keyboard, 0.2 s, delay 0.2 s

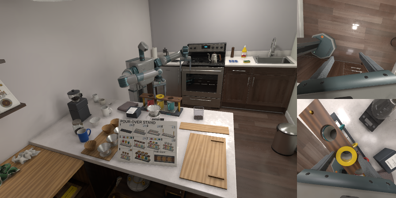R 45 754 1561, 0 100 0, -95 0 -32, 98. L 405 675 2092, 0 100 0, 100 0 -8, 104. Base. Camera 923, -4 45 89, 100 10 0

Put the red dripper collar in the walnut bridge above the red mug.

R> a30 r5 s25 i1 j1
